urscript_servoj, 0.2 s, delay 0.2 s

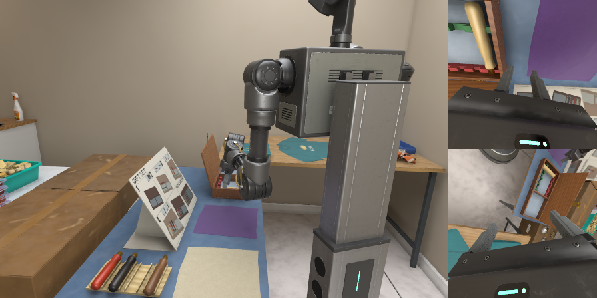R joints 110 11 -138 44 -53 70 120, 677 -194 440, -14 43 -89, -28 85 46, 110. L joints -3 1 3 116 -26 -110 79, 389 280 104, 8 16 -98, -85 52 2, 37. Torso joints 914. Base. Camera -805 635 622, 93 -26 -27, -27 -96 1
servoj([1.9177, 0.1850, -2.4089, 0.7634, -0.9316, 1.2268, 2.0991]) # right
rq_move(0) # right
servoj([-0.0520, 0.0095, 0.0535, 2.0242, -0.4487, -1.9155, 1.3871]) # left
rq_move(170) # left
set_torso([0.914])
set_base([0.000, 0.000, 0.0000])

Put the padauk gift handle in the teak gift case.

servoj([1.9199, 0.1854, -2.4071, 0.7659, -0.9338, 1.2245, 2.0994]) # right
servoj([-0.3284, 0.1030, 0.1439, 2.2743, -0.5130, -1.7989, 1.2209]) # left
